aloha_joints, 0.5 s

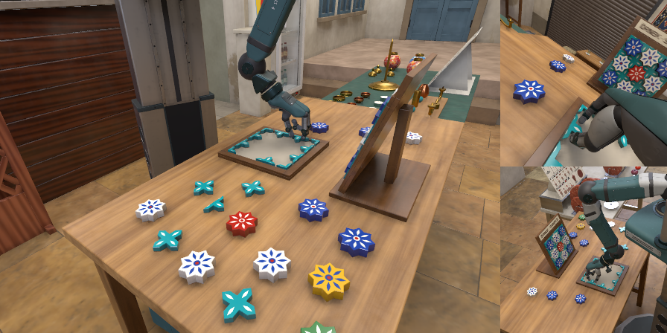R joints -42 89 117 -66 18, 298 250 32, -8 18 -98, 89 46 2, 12, tips 15 28 125, 16 64 126, 7 44 70. Torso joints 935. Base. Camera 954 -259 392, -77 41 -49, 48 87 -4
[-0.737, 1.558, 2.041, -1.146, 0.320, 0.12, 0.015, 0.028, 0.125, 0.016, 0.064, 0.126, 0.007, 0.044, 0.070, 0.935, 0.000, 0.000, 0.000]

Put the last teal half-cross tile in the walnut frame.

[-0.599, 1.481, 2.176, -1.248, 0.268, 0.16, 0.015, 0.025, 0.125, 0.015, 0.068, 0.125, 0.006, 0.044, 0.072, 0.935, 0.000, 0.000, 0.000]
